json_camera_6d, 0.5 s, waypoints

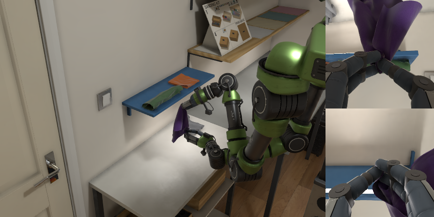R 122 118 1633, -76 -36 54, -65 42 -64, 0, tips 0 -6 146, 12 2 148, -12 5 148. L 103 -12 1454, -49 32 81, -77 27 -58, 0, tips 0 6 143, 12 -7 145, -12 -8 145. Camera 1093, 1 -87 -50
{"right": {"position": [0.122, 0.118, 1.633], "rotation": [-0.006, 0.833, 0.553, -0.648, 0.418, -0.637], "gripper": 0.000, "thumb": [0.000, -0.006, 0.146], "index": [0.012, 0.002, 0.148], "middle": [-0.012, 0.005, 0.148]}, "left": {"position": [0.103, -0.012, 1.454], "rotation": [0.404, 0.908, -0.113, -0.769, 0.270, -0.579], "gripper": 0.000, "thumb": [0.000, 0.006, 0.143], "index": [0.012, -0.007, 0.145], "middle": [-0.012, -0.008, 0.145]}}

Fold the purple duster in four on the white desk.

{"right": {"position": [0.154, 0.064, 1.639], "rotation": [0.331, 0.801, 0.499, -0.535, 0.595, -0.600], "gripper": 0.000, "thumb": [0.000, 0.008, 0.140], "index": [0.012, -0.009, 0.143], "middle": [-0.012, -0.006, 0.143]}, "left": {"position": [0.087, 0.008, 1.443], "rotation": [0.364, 0.925, -0.108, -0.826, 0.267, -0.496], "gripper": 0.000, "thumb": [0.000, 0.001, 0.141], "index": [0.012, -0.004, 0.143], "middle": [-0.012, -0.004, 0.143]}}
